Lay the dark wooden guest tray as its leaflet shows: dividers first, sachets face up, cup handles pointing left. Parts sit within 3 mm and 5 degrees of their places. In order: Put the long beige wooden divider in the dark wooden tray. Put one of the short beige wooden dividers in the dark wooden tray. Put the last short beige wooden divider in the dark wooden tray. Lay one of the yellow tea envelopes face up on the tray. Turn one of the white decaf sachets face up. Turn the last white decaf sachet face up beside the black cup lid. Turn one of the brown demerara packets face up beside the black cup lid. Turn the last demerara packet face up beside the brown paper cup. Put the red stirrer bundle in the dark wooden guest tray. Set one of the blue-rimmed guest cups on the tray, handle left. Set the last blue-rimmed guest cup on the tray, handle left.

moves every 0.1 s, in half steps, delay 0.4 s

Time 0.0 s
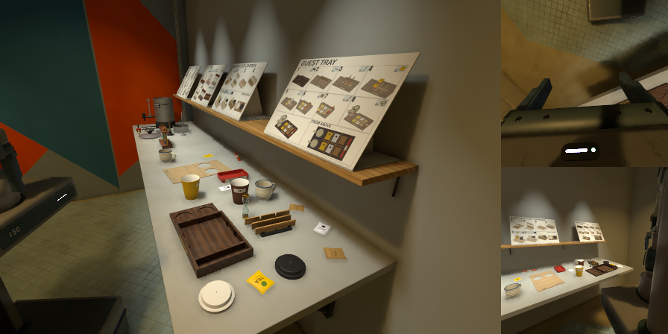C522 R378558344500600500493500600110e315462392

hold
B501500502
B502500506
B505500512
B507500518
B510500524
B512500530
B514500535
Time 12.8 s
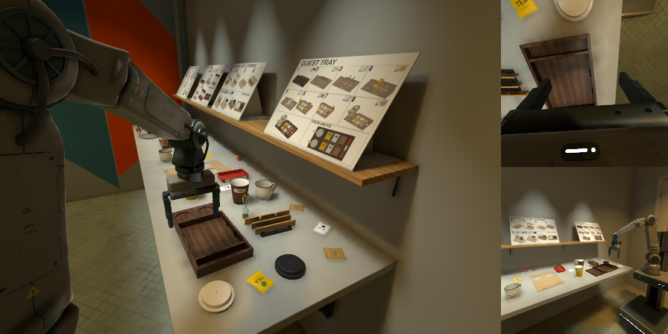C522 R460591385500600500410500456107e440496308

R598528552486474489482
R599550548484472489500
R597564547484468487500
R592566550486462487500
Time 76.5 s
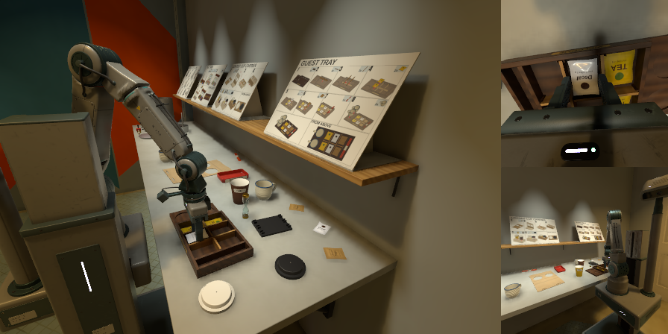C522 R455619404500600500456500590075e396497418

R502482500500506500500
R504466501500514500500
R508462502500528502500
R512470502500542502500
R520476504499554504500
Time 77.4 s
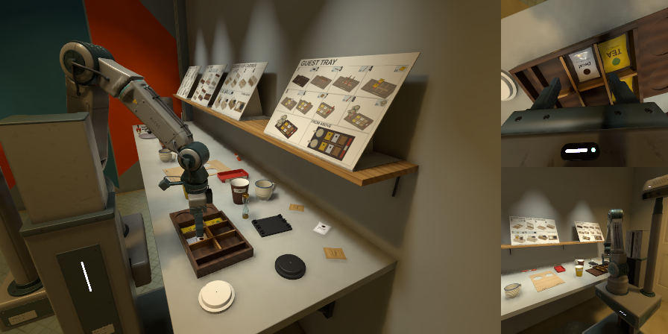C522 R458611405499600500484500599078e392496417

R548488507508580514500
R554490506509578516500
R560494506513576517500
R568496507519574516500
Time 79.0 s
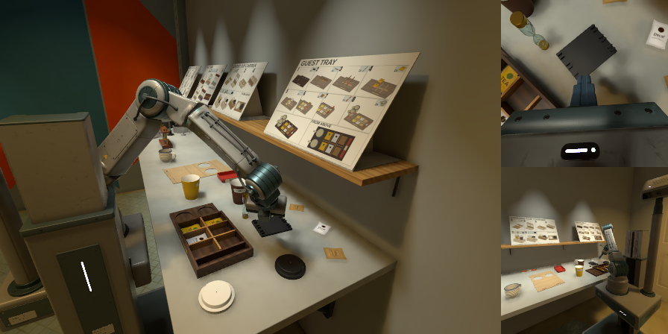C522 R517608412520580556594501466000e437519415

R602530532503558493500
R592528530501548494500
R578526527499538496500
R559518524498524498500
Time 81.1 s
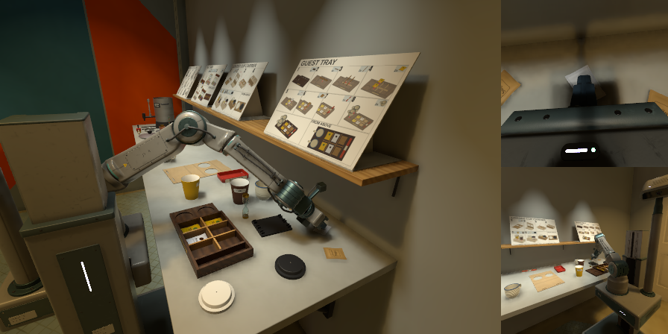C522 R563625427563571532545501411000e453540428

R500500500
R500504498498500500500
R500506498
R500506500
R491506492
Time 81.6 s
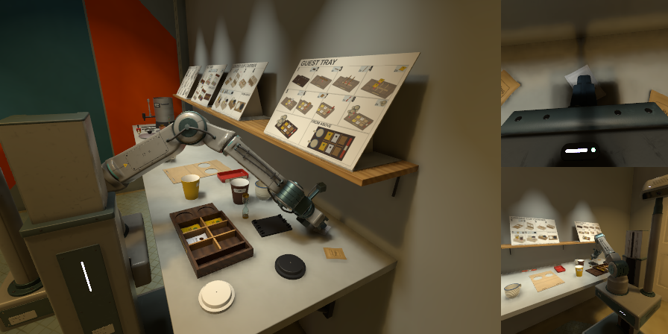C522 R563625427563571532545501411000e453540428

R472506478500500502500
R454506463497500506500
R446506455494500509500
R444506452493500513500
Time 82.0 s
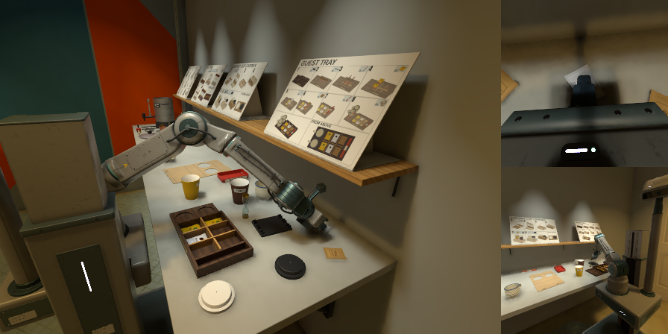C522 R563625427563571532545500411000e453540428

R444504454493500517500
R446504455490500520500
R449502458487500524500
R456500463487500524500
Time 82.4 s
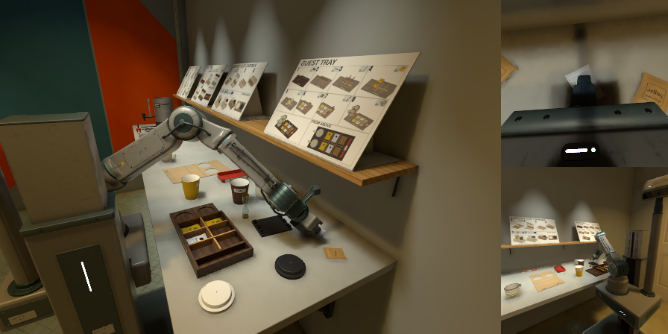C522 R554625420561573530545499411000e449534426

R465498473490500520500
R477498481493500515500
R489500492
hold
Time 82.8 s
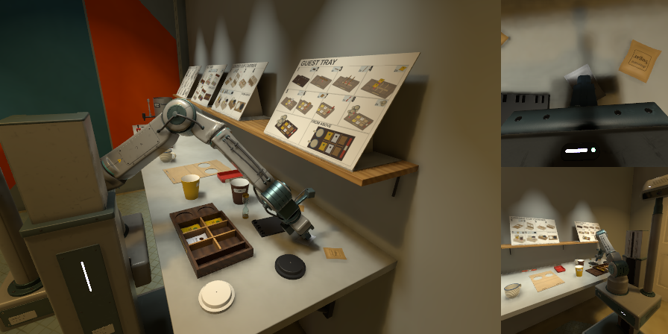C522 R543626411549583525545500411000e446531428

hold
hold
R494484497
R491472496498494502500
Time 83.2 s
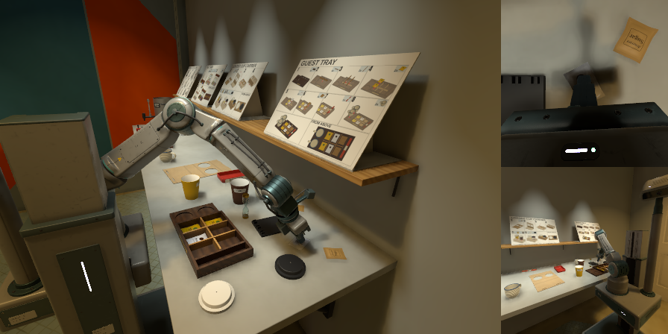C522 R539626408542588521545500411000e446531429

R491474496495478507500
R494486499491462513540
R496494497489454516540
R498496500489454514540
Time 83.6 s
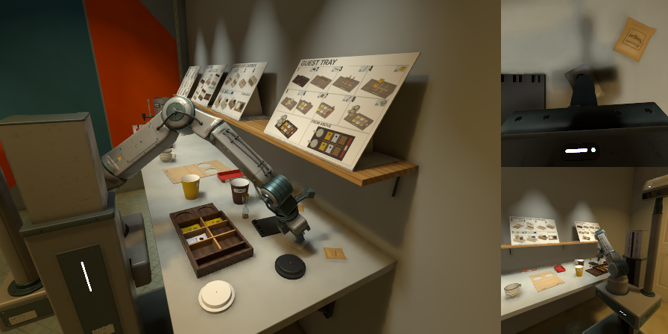C522 R538623407541589521547499412000e445529429

R500500502492464511524
R502500502495476507500
R502498502495486503500
hold
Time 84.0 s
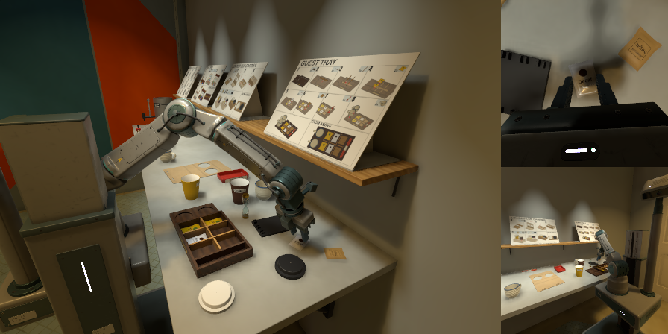C522 R537620407525594525571499430047e448533427

R500500500500500500500
hold
R502502500
R505514507502504500500
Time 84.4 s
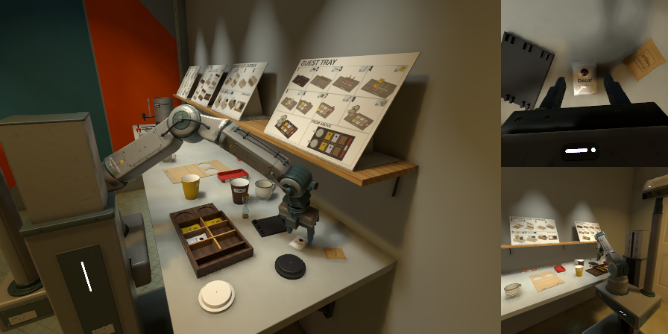C522 R538620407519595524579500439061e450536426

R508528512502508500500
R506524509
R504508503500502500500
hold
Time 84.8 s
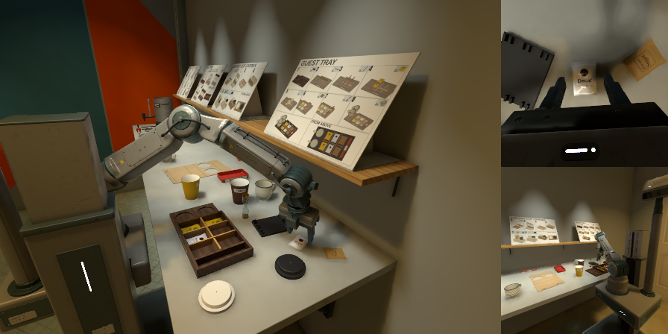C522 R538621408519595524578500438061e451537426

hold
hold
R498502500
R498504500498500500500
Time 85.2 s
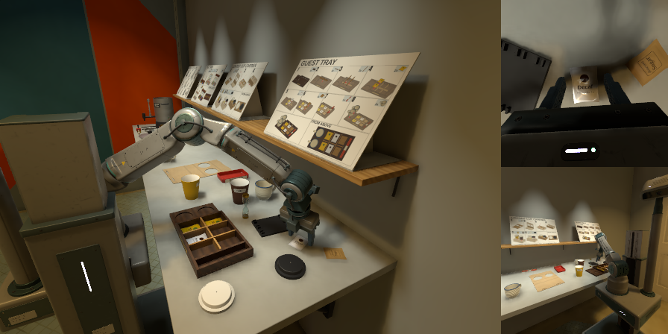C522 R539624409520595524576501435061e452538427

R498506502
R500506502
R500506500
R500506498
R498506500
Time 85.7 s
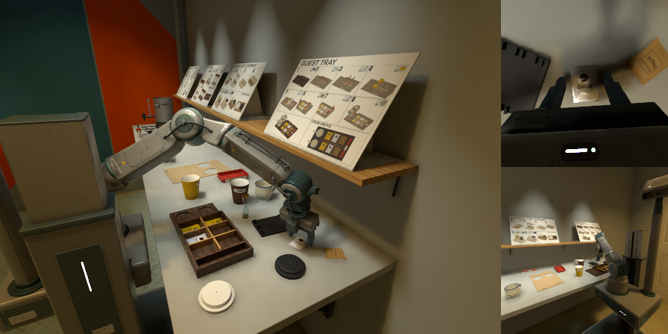C522 R539625409520595523576500435061e452538427

R500504500
R500500500
hold
hold
